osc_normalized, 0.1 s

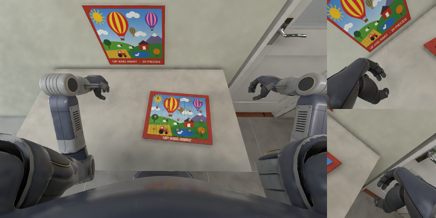R 441 -425 137, 0 0 -100, 100 0 0, 26, tips 15 27 124, 23 67 125, 6 67 125, -10 40 66, -21 39 60. L 443 278 137, 0 0 -100, -100 1 0, 26, tips 15 -26 124, 24 -67 125, 6 -67 125, -10 -40 66, -21 -39 59. Base. Head 0 62. Camera 97 -1 637, 47 0 -88, 0 -100 0

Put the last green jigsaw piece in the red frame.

done
